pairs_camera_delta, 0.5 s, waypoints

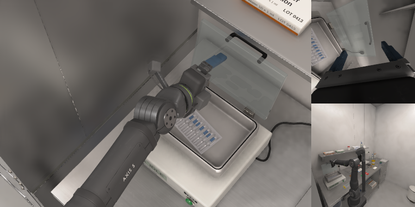R 133 -63 1201, 60 -39 70, 28 -72 -64, 105. Camera 1401, -3 -46 -89

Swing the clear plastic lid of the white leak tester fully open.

position x=-3 y=+2 z=-1 rotation rx=-0.2 ry=-0.2 rz=+0.1 grip=+5
